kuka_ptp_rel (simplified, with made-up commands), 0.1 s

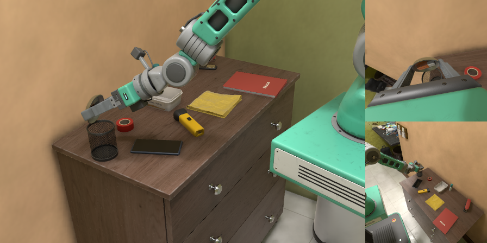R joints -22 11 53 82 -11 -26 3, 637 300 854, 73 48 -48, 45 -87 -20, 77. Torso joints 486. Camera -249 813 1396, 64 -58 -51, -69 -72 -4

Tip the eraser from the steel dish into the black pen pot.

PTP_REL {A1 0.16, A2 0.17, A3 0.19, A4 -0.05, A5 -0.37, A6 -0.68, A7 -0.23}
GRIP(67.0)
